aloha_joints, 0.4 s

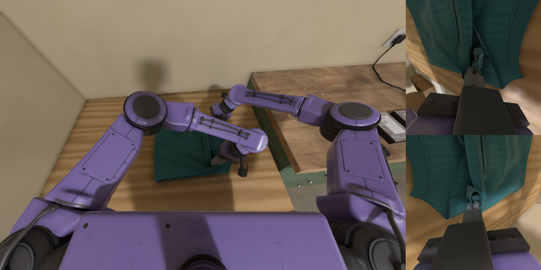R joints 93 31 69 83 -38 -59 -140, 543 -30 47, -6 56 -83, -16 81 56, 3. L joints 99 -16 66 83 -29 -123 131, 332 -53 45, -6 56 -83, -11 -83 -55, 4. Torso joints 707. Base. Head 0 58. Camera 119 0 608, 53 0 -85, 0 -100 0
[1.723, -0.280, 1.156, 1.447, -0.503, -2.141, 2.281, 0.04, 1.627, 0.545, 1.203, 1.454, -0.657, -1.023, -2.444, 0.03, 0.707, 0.000, 0.000, 0.000, 0.001, 1.011]

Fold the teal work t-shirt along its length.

[1.732, -0.256, 1.150, 1.480, -0.513, -2.125, 2.274, 0.53, 1.631, 0.544, 1.198, 1.463, -0.659, -1.016, -2.439, 0.48, 0.707, 0.000, 0.000, 0.000, 0.001, 1.011]
